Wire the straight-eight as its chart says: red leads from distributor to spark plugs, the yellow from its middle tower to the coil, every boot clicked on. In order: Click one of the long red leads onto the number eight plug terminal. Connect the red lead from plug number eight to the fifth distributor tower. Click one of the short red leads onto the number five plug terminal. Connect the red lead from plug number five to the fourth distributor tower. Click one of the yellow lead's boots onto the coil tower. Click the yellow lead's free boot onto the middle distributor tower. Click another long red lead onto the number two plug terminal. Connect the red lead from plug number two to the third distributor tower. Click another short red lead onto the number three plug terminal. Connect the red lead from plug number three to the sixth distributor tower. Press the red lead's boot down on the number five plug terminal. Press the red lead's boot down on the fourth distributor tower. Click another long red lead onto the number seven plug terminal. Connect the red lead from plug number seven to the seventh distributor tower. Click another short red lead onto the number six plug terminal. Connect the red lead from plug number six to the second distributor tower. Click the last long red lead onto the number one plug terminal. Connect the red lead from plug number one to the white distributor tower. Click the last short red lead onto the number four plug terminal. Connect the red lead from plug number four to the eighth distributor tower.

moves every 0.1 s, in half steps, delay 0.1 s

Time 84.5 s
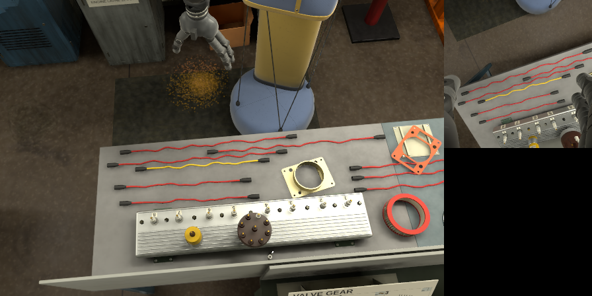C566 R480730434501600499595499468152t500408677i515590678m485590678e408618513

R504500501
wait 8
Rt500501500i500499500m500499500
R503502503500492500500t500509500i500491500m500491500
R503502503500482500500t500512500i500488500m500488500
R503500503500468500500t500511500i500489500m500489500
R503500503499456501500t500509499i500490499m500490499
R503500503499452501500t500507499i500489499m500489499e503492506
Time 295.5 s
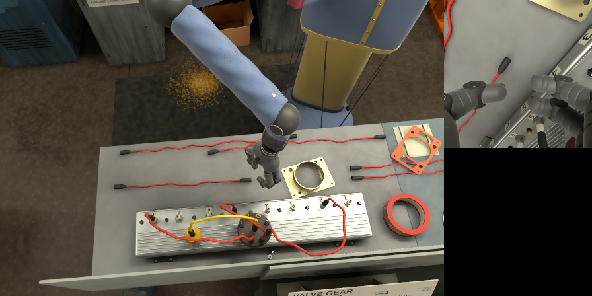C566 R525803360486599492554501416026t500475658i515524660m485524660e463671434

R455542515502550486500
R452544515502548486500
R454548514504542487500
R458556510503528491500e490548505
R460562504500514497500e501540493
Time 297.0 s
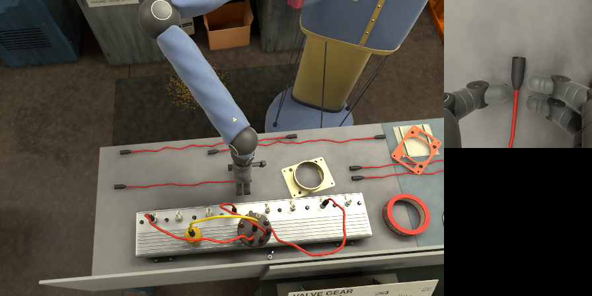C566 R510832364500600500505500400020t500478658i515520660m485521660e453694443

R516526504i500495500m500495500
R506518503t500503500i500495500m500495500
R502510504499502499500t500498500i500500499m500495500e512510484
R500508506t500503498i500497499m500498499
Rt500512493i500490495m500491495
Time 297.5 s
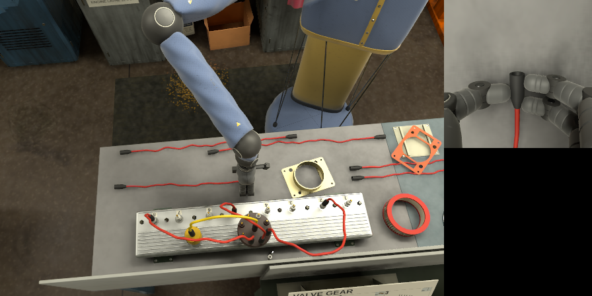C566 R514837364501600499504499400013t500480658i515516660m485515660e454698440

Rt500521488i500483491m500485492
Rt500522486i500482490m500483490
Ri500481490
R499500504t500521487m500482491
R499494504
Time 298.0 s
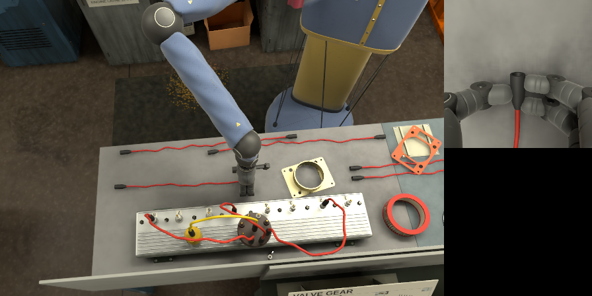C566 R514838363501600499504499400009t500483656i515515659m485514658e454698440

R499486504
R499480504
R499470504
R500462503
R499464501
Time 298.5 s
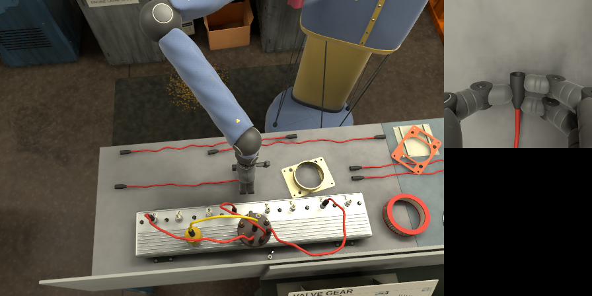C566 R514832364501600500504500400009t500483657i515515659m485514659e453696441

R499476501
R500490503
hold
hold
hold
R512496508496494499500
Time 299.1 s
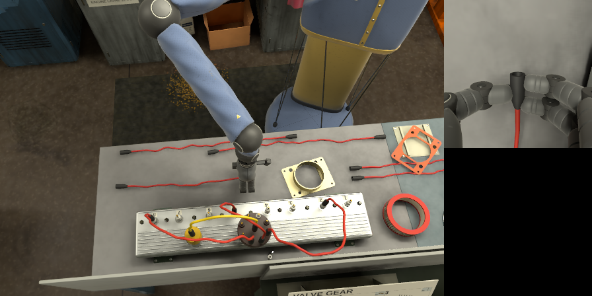C566 R514828364501600500504500400009t500483657i515515659m485514659e453693442

R527490515491488497500e503498497
R547484526484480496500e496498507
R567480533477474495500e486504517
R580476540470468494500e484508523
R586476543469466495500t500522486i500480489m500481489
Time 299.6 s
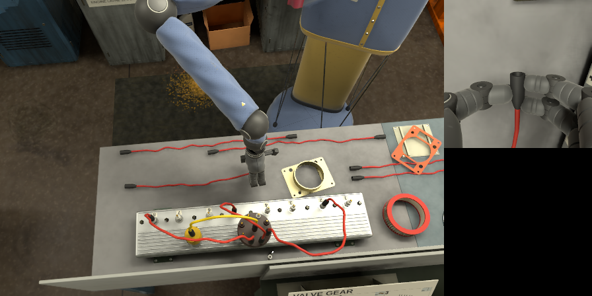C566 R525825368504599488518488402009t500483657i515515659m485514659e450691447

R590478544467464497500
R589474540466466498500
R589478543466466501500e496528504
R589476543466466501500e497528497
R592476543465468502500e501536493
